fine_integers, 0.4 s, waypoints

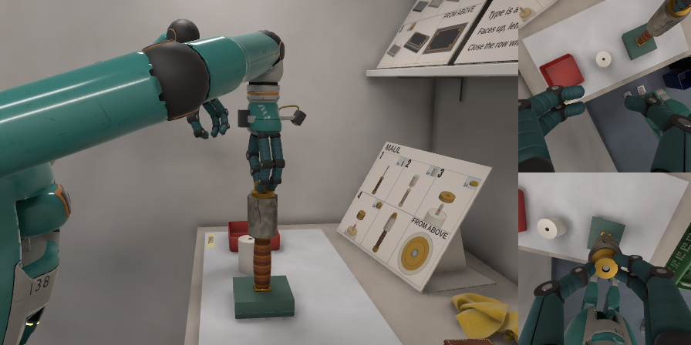R 507 103 1060, -1 0 -100, 28 -96 0, 22, tips 0 -20 145, 12 19 146, -12 19 146. L 418 312 1116, 26 -15 -95, -47 -88 1, 48, tips 0 33 130, 12 -32 130, -12 -32 130. Base. Camera 414 -742 1247, 10 97 -20, 99 -10 0
50663,10306,105959,-31083,-4497,136,2152,0,-1953,14466,1152,1933,14621,-1152,1885,14620,41788,31205,111600,29358,-7229,4495,4760,0,3297,12973,1151,-3173,13040,-1151,-3173,13040,0,0,0

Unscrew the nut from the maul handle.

50534,10172,106025,-25571,-18271,83,740,0,-52,13651,1151,343,14091,-1151,298,14025,41749,31186,111641,29378,-7264,4456,4769,0,3297,12988,1152,-3219,13054,-1151,-3219,13054,1,11,1
